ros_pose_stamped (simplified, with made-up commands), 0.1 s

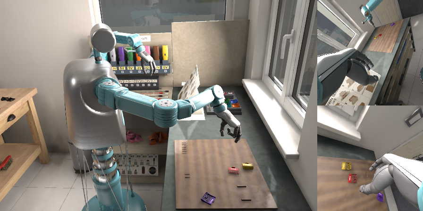R 557 -473 196, -3 6 -100, 42 -91 -7, 37, tips 15 11 125, 15 83 125, 6 43 74. L 372 160 353, 0 0 -100, -58 82 0, 30, tips 15 -24 125, 21 -69 125, 4 -69 125. Base. Camera -78 -1343 878, 29 85 -44, 94 -34 -5
right_pose: {position: {x: 0.5569, y: -0.4730, z: 0.1961}, orientation: {x: -0.976, y: -0.214, z: 0.010, w: 0.034}}
right_gripper: {position: 0.0374}
right_thumb: {thumb_x: 0.0148, thumb_y: 0.0109, thumb_z: 0.1245}
right_index: {index_x: 0.0149, index_y: 0.0832, index_z: 0.1251}
right_middle: {middle_x: 0.0064, middle_y: 0.0435, middle_z: 0.0738}
left_pose: {position: {x: 0.3716, y: 0.1598, z: 0.3528}, orientation: {x: -0.303, y: 0.953, z: -0.001, w: 0.001}}
left_gripper: {position: 0.0297}
left_thumb: {thumb_x: 0.0150, thumb_y: -0.0245, thumb_z: 0.1245}
left_index: {index_x: 0.0211, index_y: -0.0694, index_z: 0.1253}
left_middle: {middle_x: 0.0038, middle_y: -0.0689, middle_z: 0.1250}
base: {forward: 0.0000, left: 0.0000, turn_left: 0.000}

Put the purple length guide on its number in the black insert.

right_pose: {position: {x: 0.5280, y: -0.4951, z: 0.1622}, orientation: {x: -0.993, y: -0.097, z: 0.026, w: 0.068}}
right_gripper: {position: 0.0376}
right_thumb: {thumb_x: 0.0149, thumb_y: 0.0107, thumb_z: 0.1245}
right_index: {index_x: 0.0149, index_y: 0.0833, index_z: 0.1251}
right_middle: {middle_x: 0.0064, middle_y: 0.0435, middle_z: 0.0739}
left_pose: {position: {x: 0.3715, y: 0.1596, z: 0.3528}, orientation: {x: -0.303, y: 0.953, z: -0.001, w: 0.001}}
left_gripper: {position: 0.0299}
left_thumb: {thumb_x: 0.0152, thumb_y: -0.0238, thumb_z: 0.1246}
left_index: {index_x: 0.0211, index_y: -0.0688, index_z: 0.1253}
left_middle: {middle_x: 0.0038, middle_y: -0.0690, middle_z: 0.1250}
base: {forward: 0.0001, left: 0.0002, turn_left: 0.000}
